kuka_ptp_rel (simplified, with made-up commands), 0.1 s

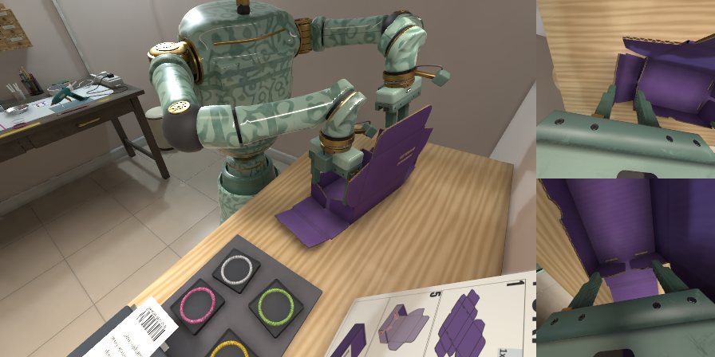R joints 95 23 -83 86 120 -114 11, 556 -94 73, 1 1 -100, 100 -2 1, 89. L joints 108 29 -89 94 123 -118 101, 563 144 144, 15 12 -98, -4 -99 -13, 35. Torso joints 227. Base. Camera 830 -464 475, -64 44 -63, 61 79 -7

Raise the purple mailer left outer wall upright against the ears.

R: PTP_REL {A1 -0.05, A2 0.32, A3 0.10, A4 0.26, A5 -0.02, A6 0.07, A7 -0.11}
R: GRIP(88.9)
L: PTP_REL {A1 -6.78, A2 5.97, A3 6.99, A4 0.37, A5 -0.20, A6 7.08, A7 -9.47}
L: GRIP(39.8)
